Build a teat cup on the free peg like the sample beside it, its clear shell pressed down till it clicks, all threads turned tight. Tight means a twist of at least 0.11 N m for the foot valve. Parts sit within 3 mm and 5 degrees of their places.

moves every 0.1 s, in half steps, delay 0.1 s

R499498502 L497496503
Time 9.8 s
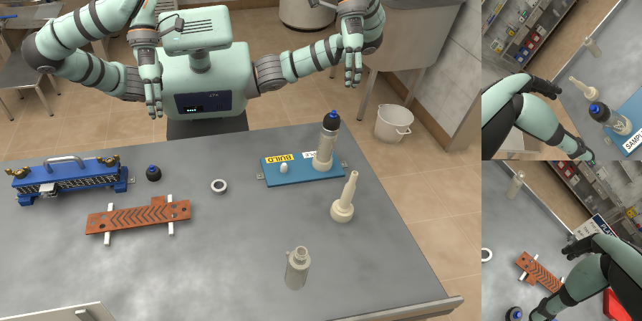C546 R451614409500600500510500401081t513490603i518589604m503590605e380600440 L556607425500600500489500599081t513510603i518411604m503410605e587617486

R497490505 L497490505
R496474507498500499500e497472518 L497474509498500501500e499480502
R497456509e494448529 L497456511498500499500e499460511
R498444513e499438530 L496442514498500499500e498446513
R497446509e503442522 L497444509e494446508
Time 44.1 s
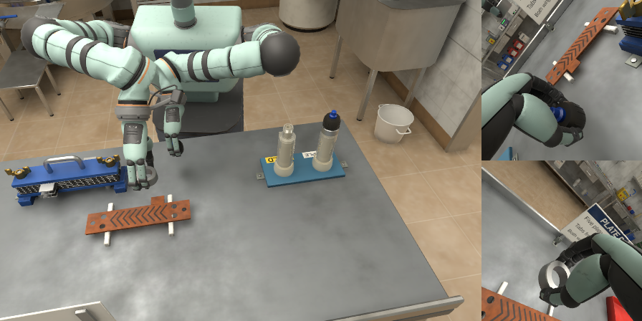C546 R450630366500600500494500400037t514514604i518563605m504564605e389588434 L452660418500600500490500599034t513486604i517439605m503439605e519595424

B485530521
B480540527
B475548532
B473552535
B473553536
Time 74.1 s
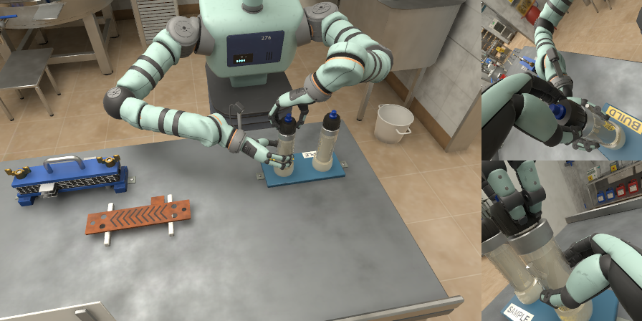C546 R526659411589534531533500406037t512512604i518561605m503563605e412644449 L526635411499600500597501477034t513484604i518437605m504437606e585621458

L499496504499514498500
hold
hold
hold
hold
L501494504
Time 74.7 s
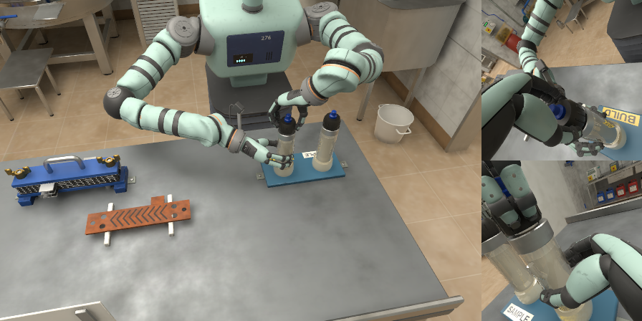C546 R526659410589534531533500406037t512512604i518561605m503563605e412644449 L525635411500600500591500459034t513484604i518437605m504437606e580618457

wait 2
L499494504500498500500t500491499i499506499m500504499
L499494504500496500500t499500500i500501500m500501500
L501494504500496500500t500501500i500499500m500499500
L502496506501492502500t500501500i500498500m500498500
L501496504501476502500t501501500i500498500m500498500
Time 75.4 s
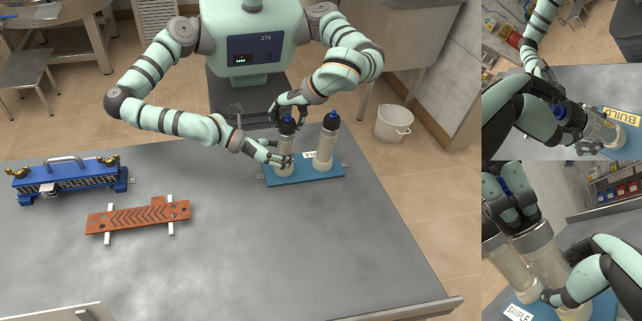C546 R526659410589534531533500406037t512513604i518561605m503563605e412644449 L525635411500600500593500463038t512486604i518435605m504436606e581619457

L501496504500454500500t501502500i500497500m500497500
L501498504499428498500t500504500i500495500m500495499
L501498504500408500500t500504500
L501498502499398502500i500498500
L499496502498396501500e547484523
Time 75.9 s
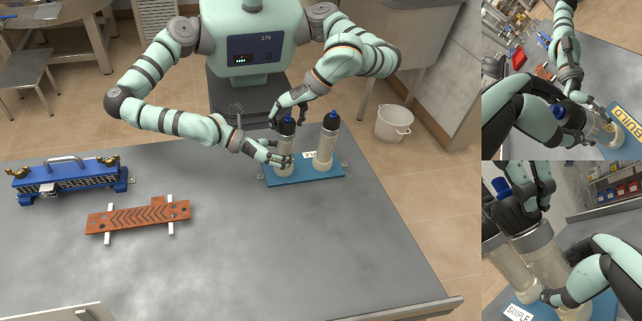C546 R526659410589534531533500406037t512513604i518561605m503563605e412644449 L526635411501600500597499524046t513489604i518431605m504431605e593621461

L499496502500396500500m500501500
L499496502501396502500m500501500
L499496502501396502500
L499496502500396500500
L499496502498398501500
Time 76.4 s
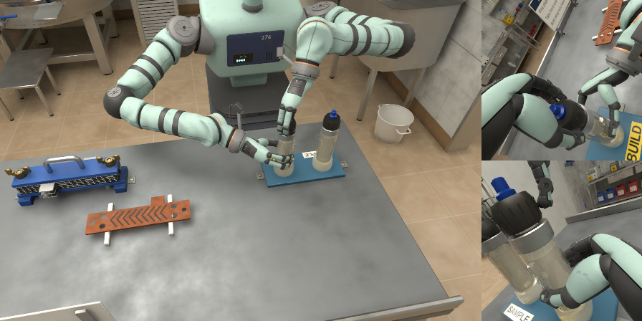C546 R526659411589534531533500406037t512513604i518561605m503563605e412644449 L525635412500600501533499595047t513490604i518430605m504431605e599609466

L498496501498396501500
L499496502500394500500
L499496502500398500500
L501494502500410500500
L501494502500428500500
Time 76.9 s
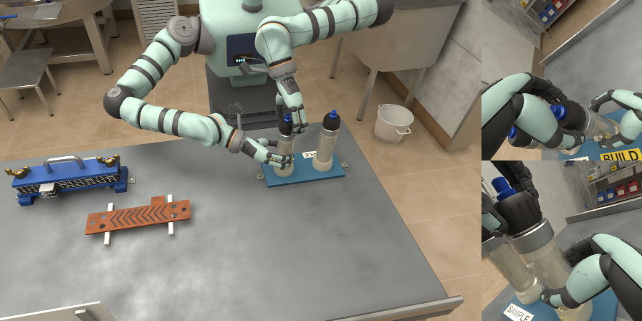C546 R526659410589534531533500406037t512513604i518561605m503563605e412644449 L525635411499600500441500581047t513490604i518430605m504431605e580588466

L499496504500458500500
L499496504
hold
hold
hold
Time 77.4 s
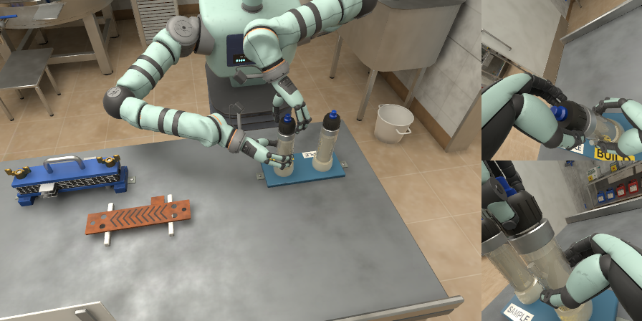C546 R526659411589534531533500406037t512513604i518561605m503563605e412644449 L525635411500600500422500562047t513490604i518430605m504431605e569583468

hold
L501498502
L501500502
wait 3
L501496504500502500500t500494500i499506500m500505500
L501496504500506500500t500489500i499511500m500511500
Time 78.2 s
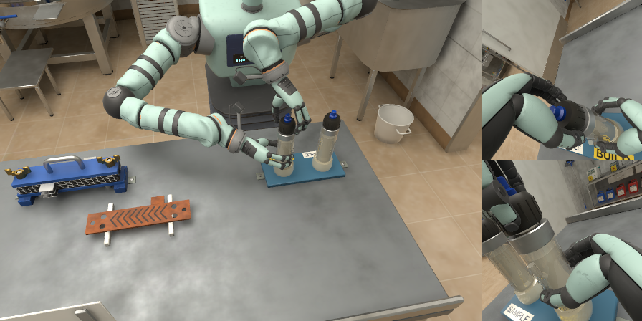C546 R526659411589534531533500406037t512513604i518561605m503563605e412644449 L525635411500600500422500563047t513490604i518430605m504431605e569583468

L501496502500522500500t500488500i500512500m500511500e524520491
L501498502500542500500t500496500i500501500m500500499
L503500503500570500500t500490498i500504499m500499499
L501498504500594500500t501483496i500508498m500501499
L503498503500604500500i500510498m500503499
